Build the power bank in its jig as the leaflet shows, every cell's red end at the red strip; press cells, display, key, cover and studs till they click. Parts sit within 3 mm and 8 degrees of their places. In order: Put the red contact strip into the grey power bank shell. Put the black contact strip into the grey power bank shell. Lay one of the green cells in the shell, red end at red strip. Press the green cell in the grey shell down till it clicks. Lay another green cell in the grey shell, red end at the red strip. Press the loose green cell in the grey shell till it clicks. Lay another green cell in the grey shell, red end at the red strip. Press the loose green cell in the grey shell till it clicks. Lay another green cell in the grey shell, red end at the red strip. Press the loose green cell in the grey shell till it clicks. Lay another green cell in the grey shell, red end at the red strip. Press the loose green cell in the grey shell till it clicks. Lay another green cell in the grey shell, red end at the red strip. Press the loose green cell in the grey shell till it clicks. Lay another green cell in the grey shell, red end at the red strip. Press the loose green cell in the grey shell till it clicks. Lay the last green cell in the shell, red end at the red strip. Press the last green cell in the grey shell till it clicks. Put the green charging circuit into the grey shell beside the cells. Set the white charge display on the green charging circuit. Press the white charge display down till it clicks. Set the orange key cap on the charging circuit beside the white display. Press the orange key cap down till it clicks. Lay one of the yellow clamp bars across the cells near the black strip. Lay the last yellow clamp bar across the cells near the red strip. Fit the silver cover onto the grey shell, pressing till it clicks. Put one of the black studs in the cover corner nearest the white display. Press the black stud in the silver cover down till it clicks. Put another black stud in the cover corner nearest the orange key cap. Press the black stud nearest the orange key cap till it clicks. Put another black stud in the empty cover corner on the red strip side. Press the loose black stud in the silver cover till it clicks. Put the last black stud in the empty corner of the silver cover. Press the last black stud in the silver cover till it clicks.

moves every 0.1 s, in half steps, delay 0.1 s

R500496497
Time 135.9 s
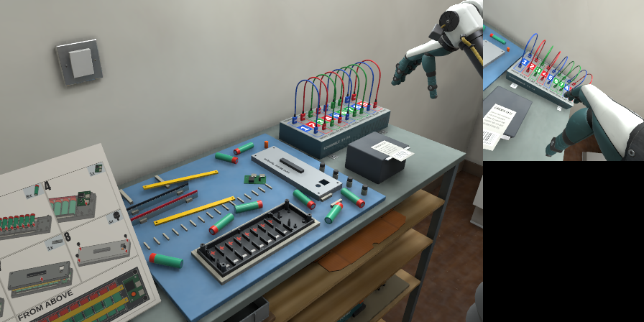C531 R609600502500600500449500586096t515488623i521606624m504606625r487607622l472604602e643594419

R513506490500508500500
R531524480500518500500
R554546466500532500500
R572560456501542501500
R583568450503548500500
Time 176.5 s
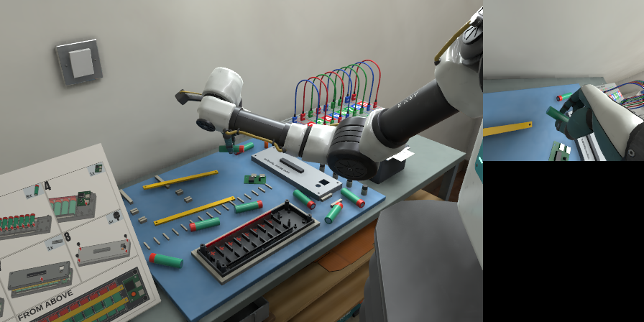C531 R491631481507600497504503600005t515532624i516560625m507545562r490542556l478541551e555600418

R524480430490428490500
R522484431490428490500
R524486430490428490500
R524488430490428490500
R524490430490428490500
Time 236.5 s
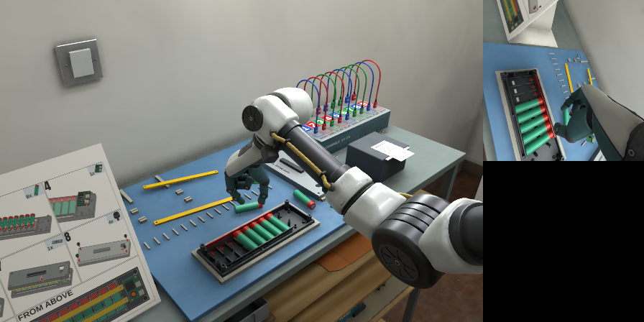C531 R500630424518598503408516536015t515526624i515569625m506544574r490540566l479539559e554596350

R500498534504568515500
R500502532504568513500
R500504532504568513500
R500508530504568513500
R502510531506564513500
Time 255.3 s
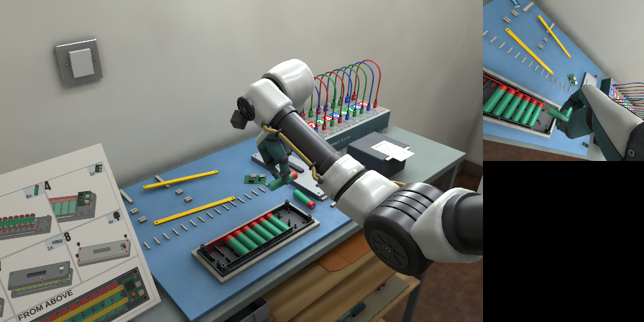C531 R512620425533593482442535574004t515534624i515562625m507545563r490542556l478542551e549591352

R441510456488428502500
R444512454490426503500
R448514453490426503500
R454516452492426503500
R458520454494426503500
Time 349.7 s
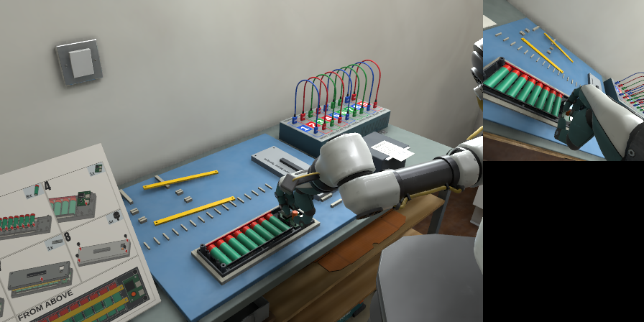C531 R519637411500600501453499588007t517531606i518563608m507543574r490540566l479539560e614588399

R508502506 B510509488
hold
hold
hold
hold
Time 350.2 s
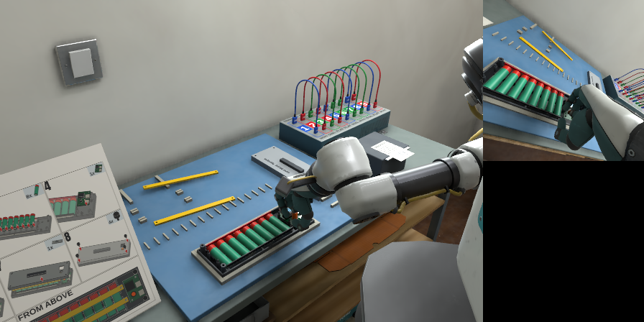C531 R521638413499600500454499589007t517531606i518563608m507543574r490540566l479539560e613587397

hold
hold
hold
hold
hold
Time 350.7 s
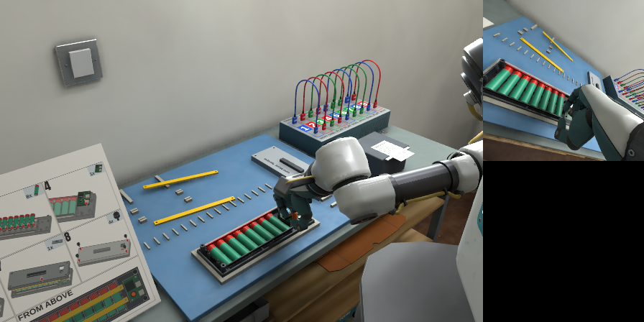C531 R520637412499600501454499589007t517531606i518563608m507543574r490540566l479539560e613587396

hold
R471494508t500502500i500498500
R444490520498500499500t501505498i501495498m500500499r500500499l500500499
R413492534t500502500i500499500m500501500r499500500l500499500
R399496543497500498500t500508497i501493497m500500498r500500498l500500499
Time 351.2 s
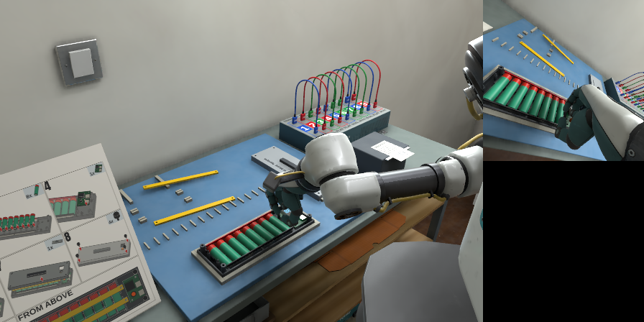C531 R512636416499600500454500589003t518534606i518560607m507543574r490540566l479539559e604595395

R389498546497500498500t500498501i500501501m500500501r500501500l500500501
R389498546497500498500t500498501l500500501
R391500547497500498500r500500501l500500501
R391502547
R391506547498502499500t500499500l500500499
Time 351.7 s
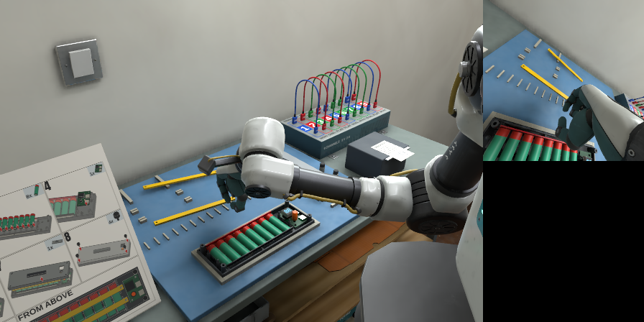C531 R485637428502600496454504588004t518533606i518561608m507543575r490540566l479539560e571609388

R394508547498502499500
R414510537
R439508527500500500500
R470506513
hold
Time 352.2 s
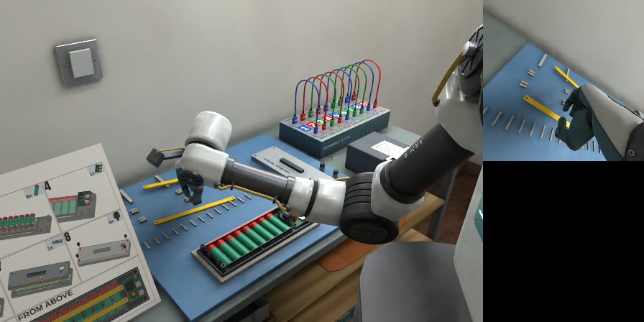C531 R466640436504600494454507589004t518533606i518561608m507543575r490540566l478539559e548608385

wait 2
R501496498
hold
R501496498
R503496500
R506494499
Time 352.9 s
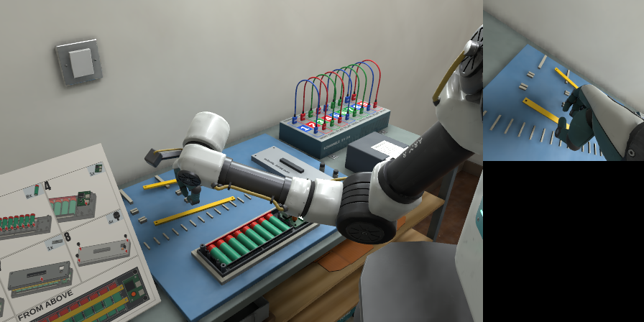C531 R466640436503600495454506589004t518533606i518561608m507543575r490540566l478539559e548608385

hold
hold
hold
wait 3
R501518496
R502538494
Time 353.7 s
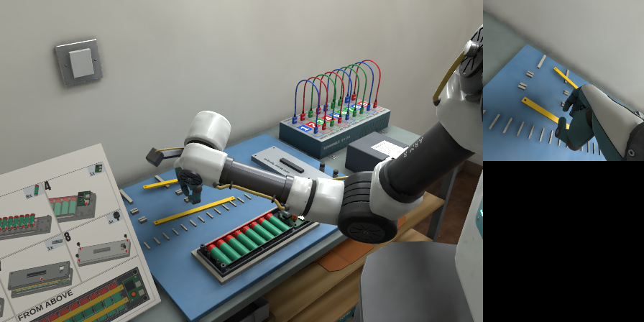C531 R466640437503600495454506589004t518533606i518561608m507543575r490540566l478539559e549608385

R504544495
R502534497
R501522498
R500512497t500505500i500495500
hold
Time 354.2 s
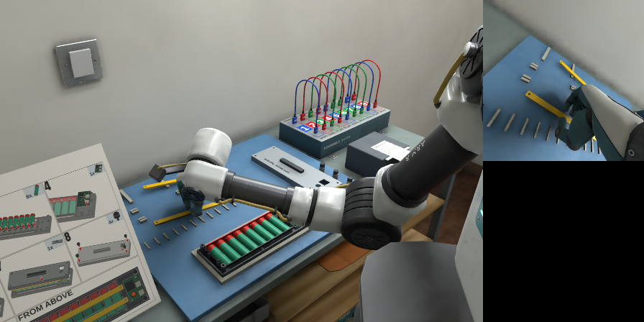C531 R467649436503600495454506589004t518533606i518561608m507543575r490540566l478539559e549610383

R501498498i501495500
R501498498t500499499i500499499
Rt500502498i500497498m500500498r500500498l500500499
Rt501504497i501496497m500500497r500500497l501500497
Rm500500497r500500497
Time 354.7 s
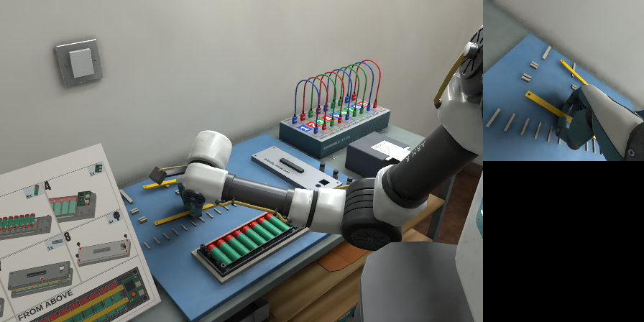C531 R467649436503600495454506589001t518535606i518558608m507543573r490540564l479539558e549610383

Ri501495498m500500497r500500497l501501497
Rt500505498m500500497r500500497
Rm500500497r500500497l500500498
Rm500500497r500500497l500500498
hold
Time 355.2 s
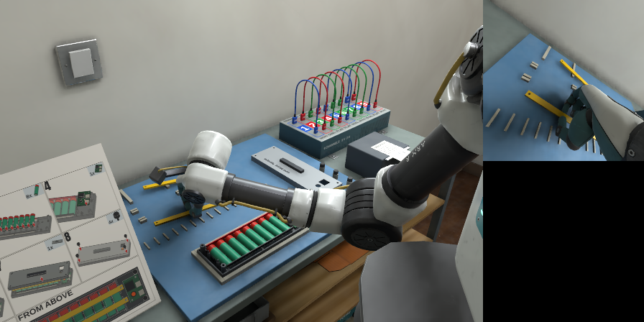C531 R467649436503600495454506589001t518535606i519557608m507543568r491540560l479540555e549610383

R501494498m500500497r500501497l500501498
R501490498
R501484498m500500497l500501498
R500480497m500501498r499501499
R500474497
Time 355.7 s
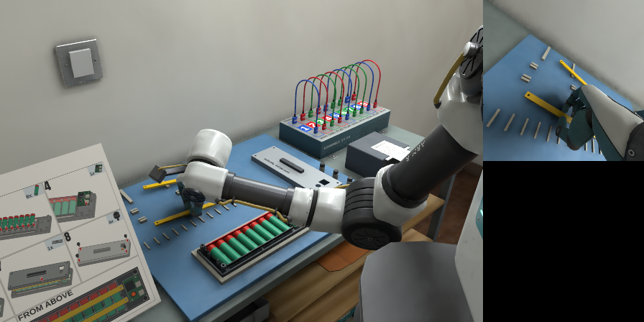C531 R467647436503600495454506589001t518535606i519557608m507544564r490541557l478541551e549609383

R500466497
R510460490499498502500m500501499r500502499l500501500
R526458472499496502500
R550460450499492502500
R572460429499490502500
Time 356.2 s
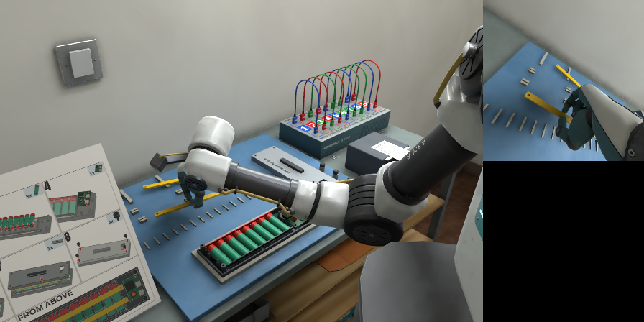C531 R470640433502600494453506588002t518535606i519557608m507545563r490543556l478542551e555610385

R584466416499488502500
R589476410496486502500
R591486408496486502500
R591496408496486502500
R578508418498488503500
